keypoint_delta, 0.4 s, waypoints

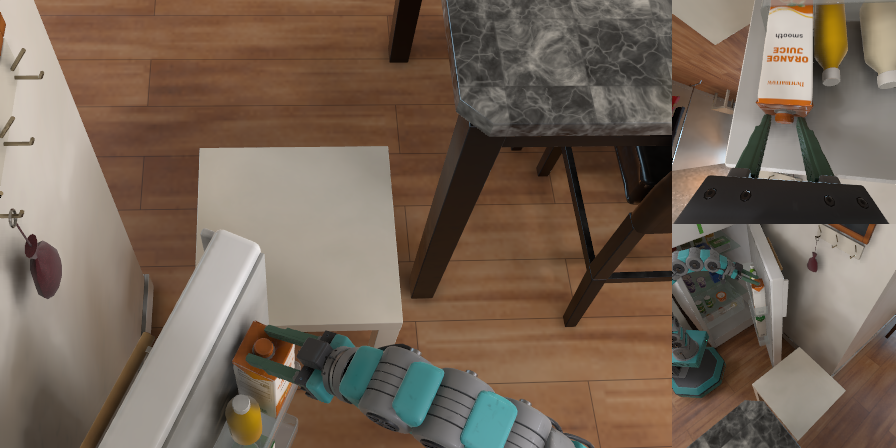R -42 1093 362, -71 57 41, -50 0 -87, 37. Camera 2118, 5 89 45, 100 -5 0

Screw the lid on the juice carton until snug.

R512500543452502425499502410
